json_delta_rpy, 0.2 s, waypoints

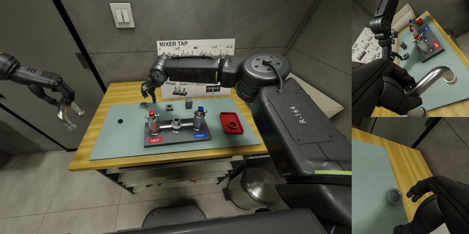R 599 76 75, -1 0 -100, 76 65 -1, 53, tips 13 7 105, 20 72 105, 6 72 105, -8 34 56, -18 33 50. L 446 316 200, 0 0 -100, -28 96 0, 11, tips 14 -26 104, 20 -50 105, 5 -50 105, -8 -36 47, -18 -35 43. Base. Head -6 48. Camera 133 -6 445, 66 -7 -74, -10 -99 0

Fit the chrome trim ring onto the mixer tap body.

{"right": {"position": {"x": 18.7, "y": 41.5, "z": -25.3}, "rotation": {"roll": 0.1, "pitch": -0.5, "yaw": 2.3}, "grip": 0.65, "thumb": {"thumb_x": 0.1, "thumb_y": -0.2, "thumb_z": 0.1}, "index": {"index_x": 0.0, "index_y": 0.2, "index_z": 0.0}, "middle": {"middle_x": 0.0, "middle_y": 0.1, "middle_z": 0.0}, "ring": {"ring_x": -0.1, "ring_y": 0.2, "ring_z": -0.5}, "little": {"little_x": 0.3, "little_y": -0.1, "little_z": -0.1}}, "left": {"position": {"x": -0.3, "y": -1.1, "z": 0.7}, "rotation": {"roll": -0.1, "pitch": 0.0, "yaw": -0.2}, "grip": 0.00, "thumb": {"thumb_x": 2.4, "thumb_y": -26.9, "thumb_z": -11.0}, "index": {"index_x": -2.6, "index_y": 15.7, "index_z": -6.9}, "middle": {"middle_x": -0.7, "middle_y": 9.2, "middle_z": -4.1}, "ring": {"ring_x": 0.4, "ring_y": 1.3, "ring_z": 0.5}, "little": {"little_x": 0.3, "little_y": 0.0, "little_z": -0.1}}}
